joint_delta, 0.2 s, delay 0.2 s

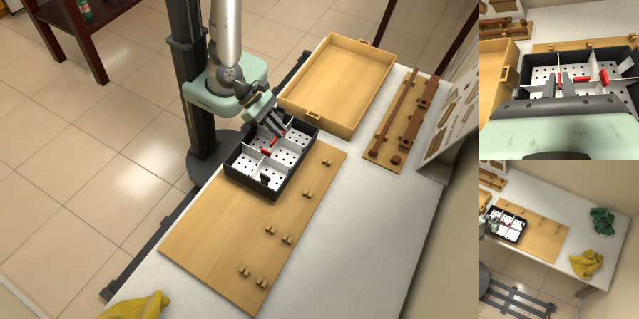R joints -66 4 -119 141 -88 -43 -127, 403 -222 91, 81 0 -58, 1 -100 0, 13. Torso joints 419. Base. Camera 642 -803 851, -31 47 -83, 83 55 0

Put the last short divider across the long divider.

R502506497499495493506509
